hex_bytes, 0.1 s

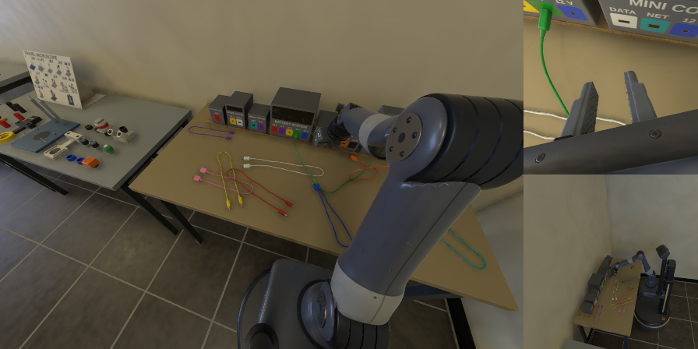R 250 496 547, -7 87 48, 99 -1 16, 31. Base. Camera 593, 0 79 61, 100 0 0

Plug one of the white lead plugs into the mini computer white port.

8486E682D8B58186C9B80800800800
